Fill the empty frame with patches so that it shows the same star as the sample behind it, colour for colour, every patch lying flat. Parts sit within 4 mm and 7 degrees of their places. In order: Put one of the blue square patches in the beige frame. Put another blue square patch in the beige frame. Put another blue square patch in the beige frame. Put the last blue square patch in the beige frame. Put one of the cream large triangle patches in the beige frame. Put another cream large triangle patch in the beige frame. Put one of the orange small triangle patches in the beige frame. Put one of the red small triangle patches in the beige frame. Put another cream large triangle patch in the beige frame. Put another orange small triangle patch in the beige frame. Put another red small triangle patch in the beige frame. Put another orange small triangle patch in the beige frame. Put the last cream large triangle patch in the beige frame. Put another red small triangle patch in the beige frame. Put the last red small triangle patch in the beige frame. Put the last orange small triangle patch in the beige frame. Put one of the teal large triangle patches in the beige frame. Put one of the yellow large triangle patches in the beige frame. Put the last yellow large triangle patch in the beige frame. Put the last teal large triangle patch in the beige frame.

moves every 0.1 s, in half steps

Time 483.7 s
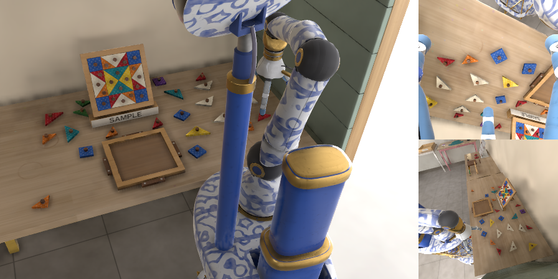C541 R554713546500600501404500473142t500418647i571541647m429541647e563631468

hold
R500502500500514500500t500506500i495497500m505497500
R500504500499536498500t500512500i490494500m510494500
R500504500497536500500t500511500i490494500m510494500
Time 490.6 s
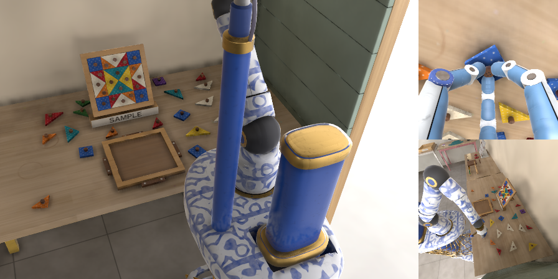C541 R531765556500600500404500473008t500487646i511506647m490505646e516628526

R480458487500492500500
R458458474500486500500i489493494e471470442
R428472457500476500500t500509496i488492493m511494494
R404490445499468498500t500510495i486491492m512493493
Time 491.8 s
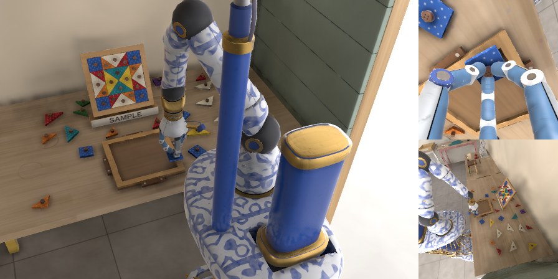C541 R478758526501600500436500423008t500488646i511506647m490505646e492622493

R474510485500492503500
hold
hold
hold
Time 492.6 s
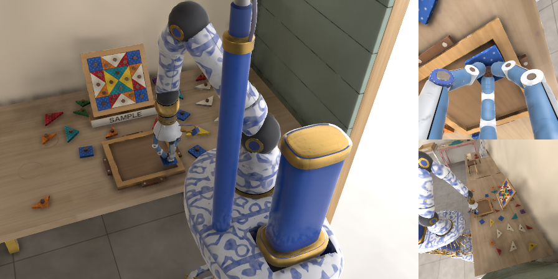C541 R474760524500600500439500421008t500488646i511506647m490505646e490623493

R498512501
R497510502t500511494i487490492m512494493
R498510504500498500500
R500510503500498497500
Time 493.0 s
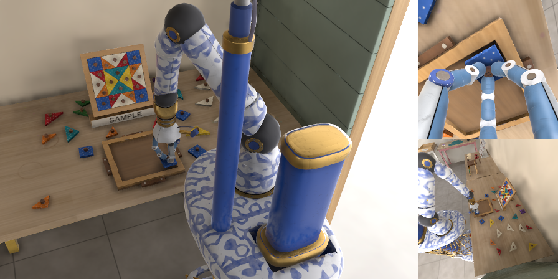C541 R474762525501600500440501420008t500488646i511506647m491505646e488626494

R498510501
R498510501
R498512501
R500512500
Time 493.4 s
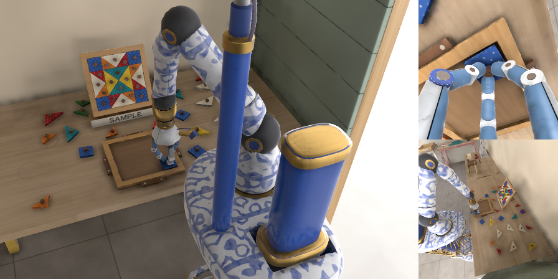C541 R473765525502600500440501420008t500488646i511506647m491505646e486628495

R500510500
R502508499
R506506498
R508502497
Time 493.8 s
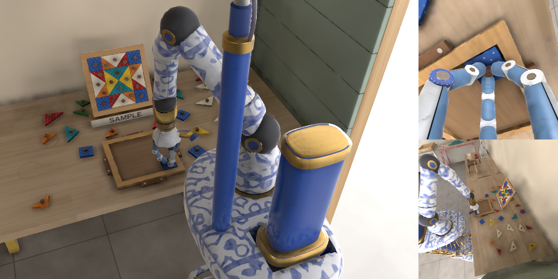C541 R474766525502600500440501420008t500488646i511506647m491505646e485629497

R506500498
hold
hold
Rt501510495i488491493m511494494
R500502500t500505498i494496497m505497498
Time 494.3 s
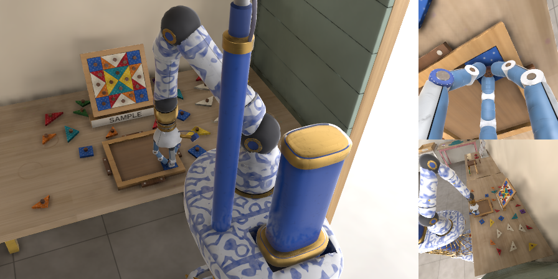C541 R474766525502600500440501420008t500488646i511506647m490505646e486628497

Rt500499500i501500500m499500500
R500500500t500499500m499501500
Rt500498500i501501500m499501500
Rt500498500i502501500m498501500
R500496500t500496500i504502500m497502500
R500490500t500490500i509505500m489506500
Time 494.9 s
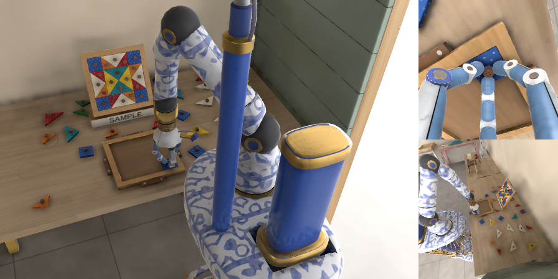C541 R474766525502600500440501420015t500484647i514508647m488507646e486628497

R503472500t500492500m491506500
R504458502500498500500i505503500m493504500e518476467
R515460514500496500500
R530470527500492500500
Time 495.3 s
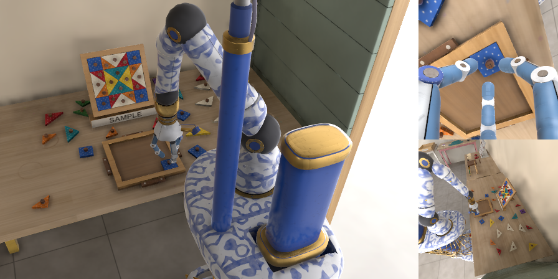C541 R476759525502600500441501419032t500476647i521512647m479512646e490624492

R554484545498488501500
R570496557500484503500
R576510565500482503500
R574520562501482502500
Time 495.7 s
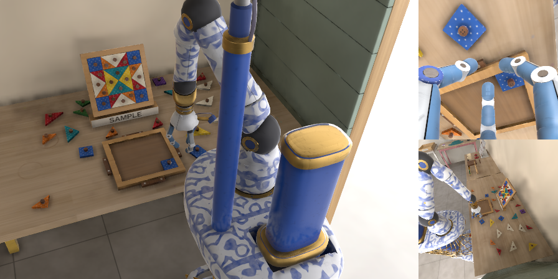C541 R490758537500600500450500413032t500476647i521512647m479512646e499622503

R558522547501486502500
R538518531500492500500
R519510516
hold
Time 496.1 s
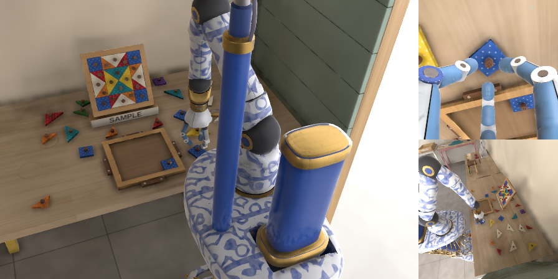C541 R499762544500600500457500410032t500476647i521512647m479512646e504624513

hold
hold
R500520500t500503500i497498500m502499500
R499536498t500505500i495497500m504498500
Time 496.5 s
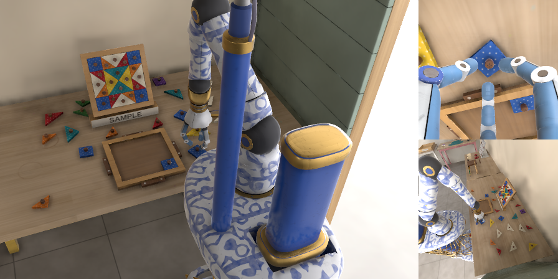C541 R499763544500600500457500410031t500477647i521512647m479512646e503625514

R500532500501500502500t500505500i495497500m504498500e510520537
R502520499t500505500i495497500m504498500e515510526
R502508499t500505500i495497500m504498500e511506514
Rt500505500i495497500m504498500
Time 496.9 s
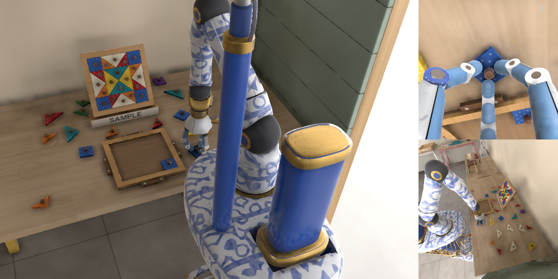C541 R499769544500600500457500410021t500482647i516509647m483510647e505628520

Rt500505500i494497500m504498500
R500500500t500505500i494497499m504498500
Rt500505500i494497499m504497500
Rt500501499i497499498m501499499
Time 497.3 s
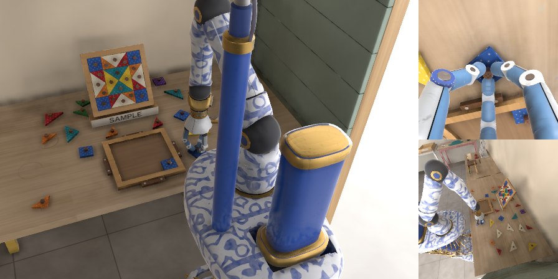C541 R499768544500600500457500410010t500488647i511506648m487508647e505628520

R500492500t500505497i493496496m506496496
R500484500t500509495i488493492m511494493
R500472500t500512494i485491491m514492492
R496464498
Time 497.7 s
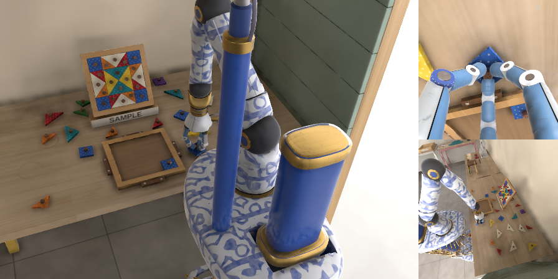C541 R499766544500600500457500410008t500488646i510505647m488507646e506626517

R479458488499504498500i486492492
R456458475499508498500
R428474457500514500500
R405490443500518500500
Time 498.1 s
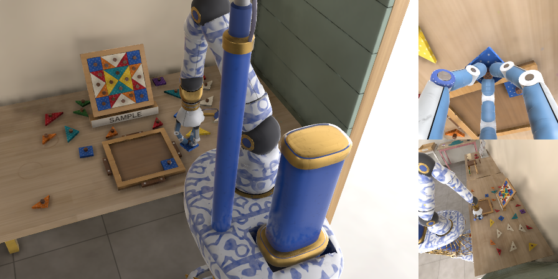C541 R490757539499600500451500413008t500489646i509505647m488507646e502621506

R394498439500520500500
R390500437498520501500e442514439
R393502437498522501500
R393502437498522501500
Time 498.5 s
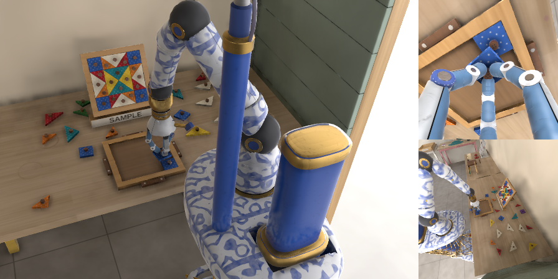C541 R466757526499600500438500421008t500489646i509505647m488507646e490624492

R393502437500520503500
R397506439500520503500
R418514451498516501500
R446520468500510500500
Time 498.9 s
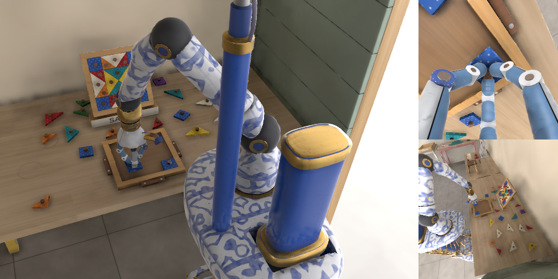C541 R445759513499600500428499431008t500489646i509505647m488507646e480630482

R475514486e482516486
R492504496500502503500e494504495
R500500500
hold
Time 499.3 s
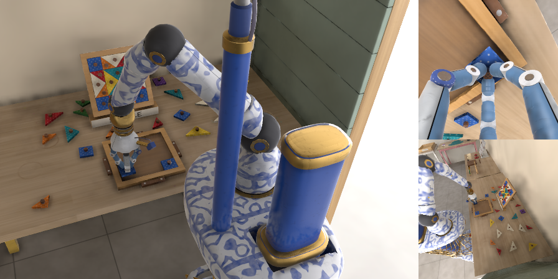C541 R441760511498600500426499433008t500489646i509505647m488507646e477632480

hold
R501504502
R502508499502502499500
R502510499500504497500
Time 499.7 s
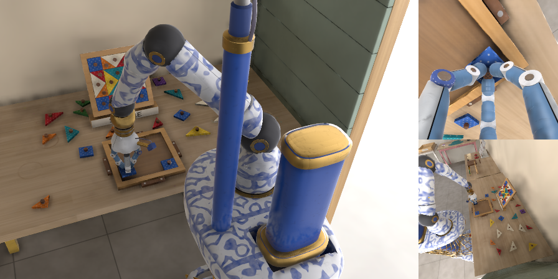C541 R441762512498600500426499433008t500489646i509505647m488507646e477632480

R500510497500504497500
R500512500
R500512500500502500500
R500512500
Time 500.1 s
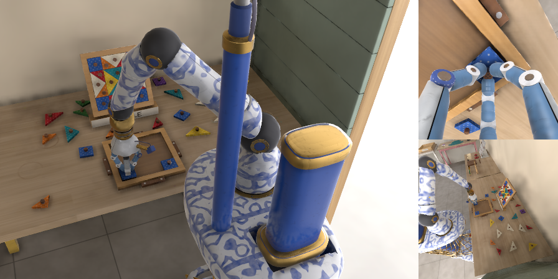C541 R441764511499600500424500435008t500489646i509505647m488507646e475634480

R500510500
R500510500
R499506496
R497502492
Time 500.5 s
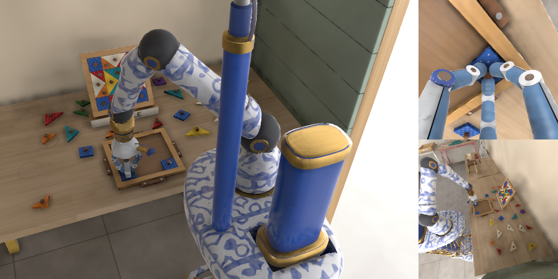C541 R441766511499600500424500435008t500489646i509505647m488507646e474636481

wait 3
R499500498t500505497i493496496m507497496
R499502498t500499500i499500500m501500500
Ri501501500m499500500
R500500500t500499500i501501500m499501500
Rt500498500i502501500m498501500
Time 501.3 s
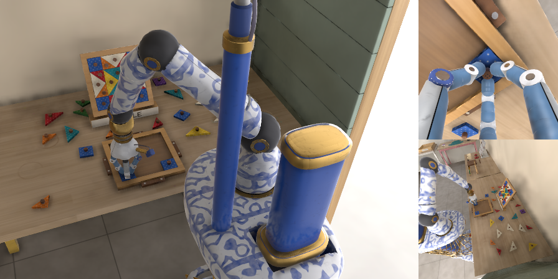C541 R441766510499600500424500435012t500487647i511506647m486507646e474636480

Rt500497500i502502500m498502500
R500498500t500490500i510506500m493505500
R500490500t500488500i511507500m493505500
R500472500t500491500i508505500m495503500
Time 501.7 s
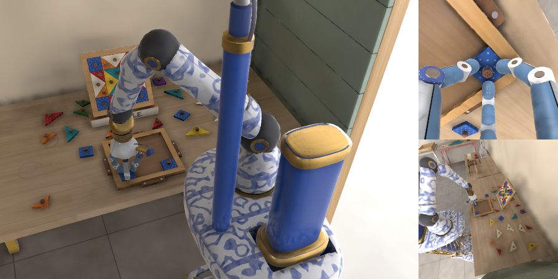C541 R441765510499600500424500435030t500476647i519511647m480512646e474635480

R497456502t500497500i503502500
R482458513500498500500t500501500
R462470529
R434486549499496498500e472532513
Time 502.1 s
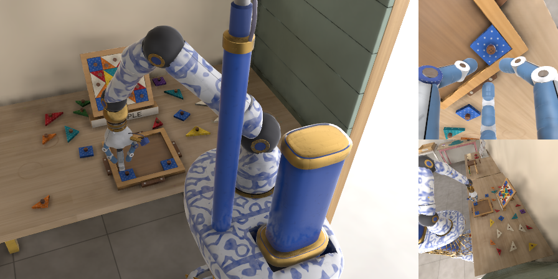C541 R437757513499600500425500434032t500476647i521512647m479512646e477632479

R413496565499494498500e458554524
R404502572500492500500e455564536
R404502572501492502500e458570544
R404508572500492503500e459582548
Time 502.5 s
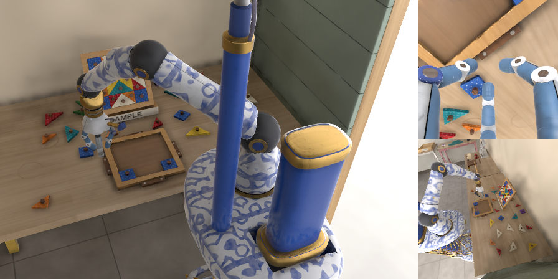C541 R415757530501600500429501430032t500476647i521512647m479512646e467646486

R406514568500494503500
R427520552500496503500
R452522536500496503500
R476514518
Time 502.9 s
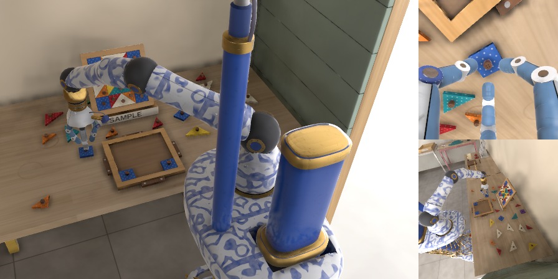C541 R402760539501600500431501427032t500476647i521512647m479512646e461664496

R492506506
hold
R500500500501500502500
R500502500t500503500i497498500m502499500
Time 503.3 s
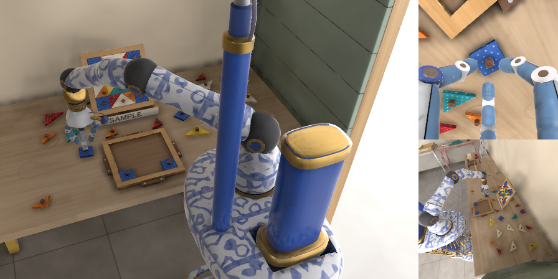C541 R401761540500600500432500427032t500476647i521512647m479512646e461665497

R502518499t500505500i495497500m504498500
R502534499t500505500
R500532500t500505500i495497500m504498500
R500520500t500505500i495497500m504498500
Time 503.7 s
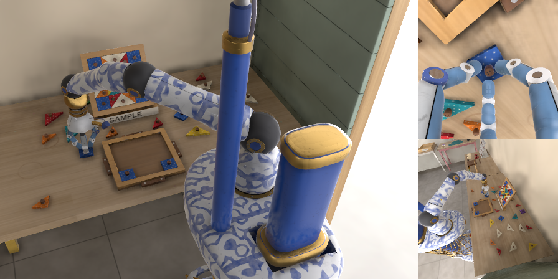C541 R401767540500600500432500427021t500482647i515509647m483510646e460668497

R500508500t500505500i495497500m504498500
Rt500505500i495497500m504497500
Rt500505500i495497500m504497500
Rt500505500i495497500m504497500
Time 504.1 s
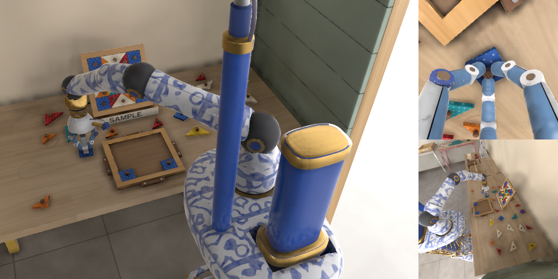C541 R401768540500600500432500427011t500488647i511506648m487508647e460669498

Rt500502499i497498498m502499499
Rt500505497i492495495m507496496
R500492500t500509494i487493491m512493492
R500482500t500511494i486492491m514492492
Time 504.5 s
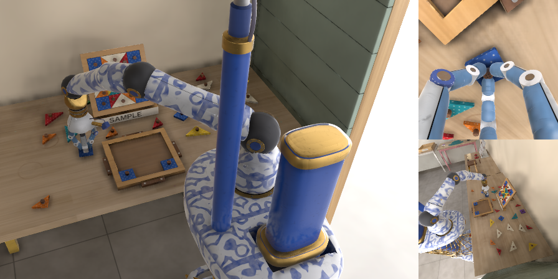C541 R401767540500600500432500427008t500489646i509505646m488507646e460668498

R502470499
R503462500t500510495
R517458502500498500500
R536460505500496500500
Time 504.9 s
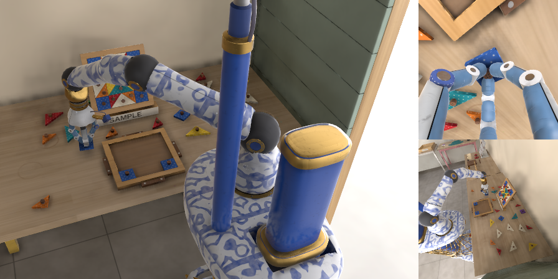C541 R403759540500600500432500426008t500489646i509505646m488507646e462662497

R560472510500494500500
R577490513499492498500e526444495
R587504513499490498500
R584512512500492497500
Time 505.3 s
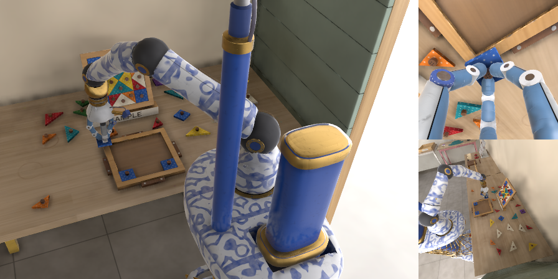C541 R418757543499600500436500423008t500489646i509505646m488507646e467650496

R566514511502494499500
R542516506
R521510502499498498500
hold
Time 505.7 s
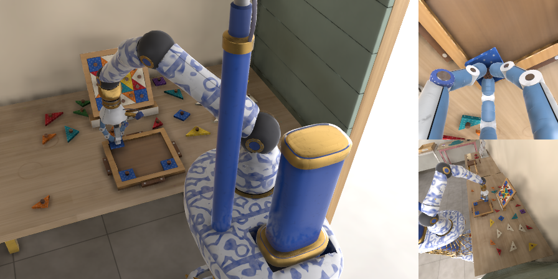C541 R428760544500600500439500421008t500489646i509505646m488507646e471646498

hold
R500500500
hold
R502504499500498500500
R502508499
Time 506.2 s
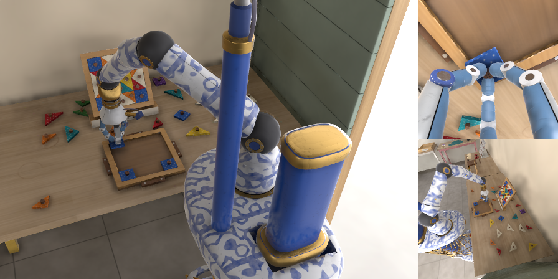C541 R428761544500600500439500421008t500489646i509505646m488507646e470646498

R502510499502496499500
R502510499
R502512499501496502500
R502512499
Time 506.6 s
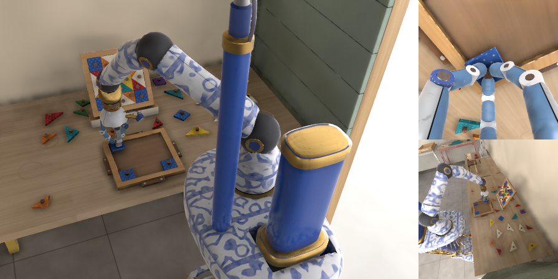C541 R428763544500600501441501419008t500489646i509505646m488507646e470647498

R500512500
R500510500
R500510500
R497506502
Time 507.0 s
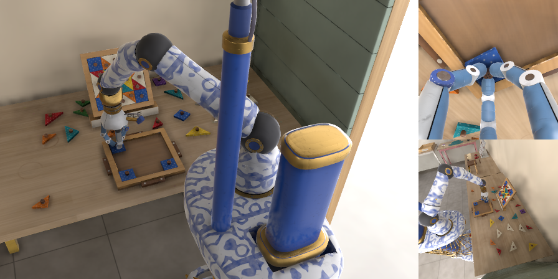C541 R428766544500600501442501419008t500489646i509505646m488507646e469648499

R492502503
R495500504
R498500501
hold
